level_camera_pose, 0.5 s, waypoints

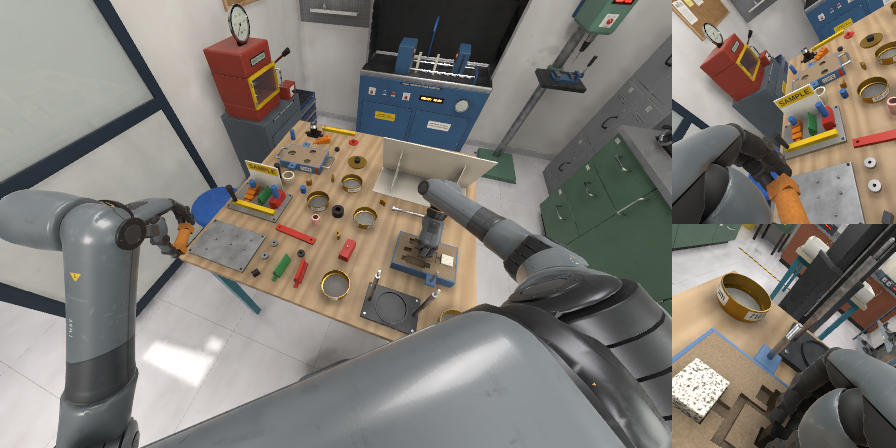R 322 707 404, -1 100 1, -38 0 -93, 11, tips 16 33 124, 25 61 125, 6 60 125, -14 43 56. L -351 419 280, 0 100 1, 9 1 -100, 68, tips 17 -2 124, 27 -87 125, 6 -86 125, -14 -43 56. Base. Head -20 54. Camera 1628, 0 80 60, 100 0 0
R581677351499600501462500407011t500500500i500500500m500500500r500500500 L412605320500600501509501400068t500500500i500500500m500500500r500500500 B500500500 E500500

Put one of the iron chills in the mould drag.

R581677352499600501463500407000t501511497i500495499m500493498 L412605320500600501509501400053t500489500i501504501m499506500
